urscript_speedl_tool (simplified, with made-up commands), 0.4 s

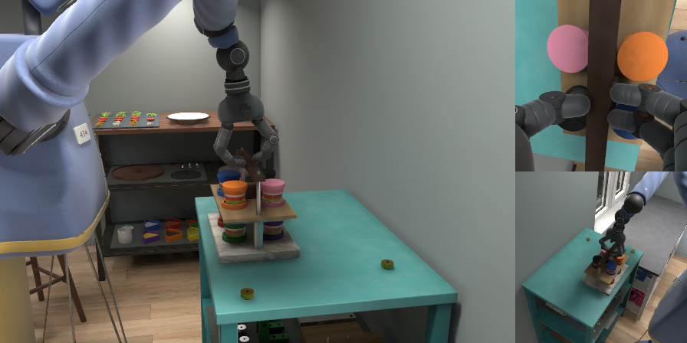R -22 331 1232, 13 99 3, -97 14 -19, 19, tips 0 -23 159, 15 18 160, -15 18 160. Base. Camera 530, 0 27 96, 100 0 0

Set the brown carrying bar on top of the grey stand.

speedl(in_tool([-0.001, 0.001, 0.003, 0.00, 0.00, 0.00]), a=5)
rq_move(249)
set_thumb([0.000, -0.047, 0.030])
set_index([0.000, 0.039, 0.021])
set_middle([0.000, 0.039, 0.022])
set_base([0.000, 0.000, 0.000])
